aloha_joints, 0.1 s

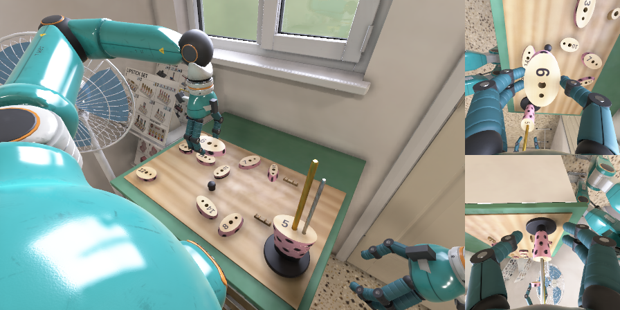R joints 72 81 -56 113 -67 62 30, 428 -180 122, -11 55 -83, -98 -19 0, 64, tips 0 -41 145, 12 40 147, -12 40 147. L joints 111 92 -76 127 -75 86 71, 402 266 231, 2 -1 -100, 98 18 1, 52, tips 0 35 145, 12 -34 147, -12 -35 146. Torso joints 411. Base. Camera 118 -119 564, 55 55 -63, 71 -71 -1
[1.931, 1.601, -1.324, 2.215, -1.313, 1.500, 1.231, 0.42, 0.000, 0.035, 0.145, 0.012, -0.034, 0.147, -0.012, -0.035, 0.146, 1.260, 1.412, -0.977, 1.976, -1.163, 1.083, 0.519, 0.51, 0.000, -0.041, 0.145, 0.012, 0.040, 0.147, -0.012, 0.040, 0.147, 0.411, 0.000, 0.000, 0.000]

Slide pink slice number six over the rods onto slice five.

[2.022, 1.455, -1.275, 2.181, -1.239, 1.566, 1.366, 0.30, 0.000, 0.026, 0.143, 0.012, -0.027, 0.146, -0.012, -0.028, 0.145, 1.258, 1.412, -0.977, 1.975, -1.164, 1.081, 0.518, 0.51, 0.000, -0.041, 0.145, 0.012, 0.040, 0.147, -0.012, 0.040, 0.147, 0.412, 0.000, 0.000, 0.000]
